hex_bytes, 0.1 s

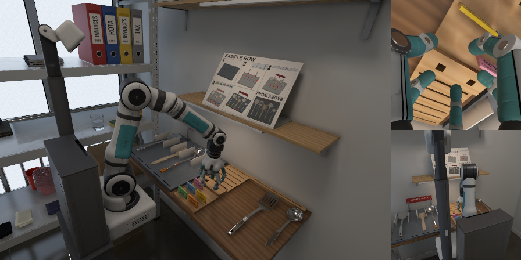R 118 664 870, -1 100 1, -36 -1 93, 68, tips 0 -48 147, 37 -12 147, 23 32 147, -23 31 147, -37 -12 147. Base. Camera 748, 2 41 91, 100 -6 0

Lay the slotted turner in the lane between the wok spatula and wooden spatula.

7816E48177FF805856A4280082A800800800800800800800800800800800800800800800800
